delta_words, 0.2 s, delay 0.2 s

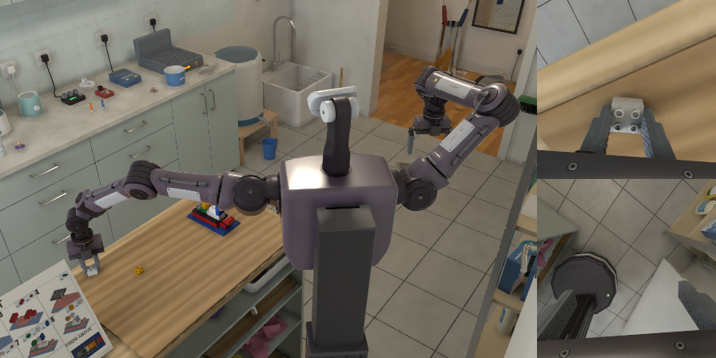R 524 934 1530, 0 100 0, 100 0 5, 110. L -621 1238 1291, 0 100 0, 93 0 37, 30. Base. Camera 1270, -1 56 83, 100 2 0

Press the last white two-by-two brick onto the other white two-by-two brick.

R right 1 tipaway 0 L right 63 up 21 away 42 ccw 5 close 30 B500500500
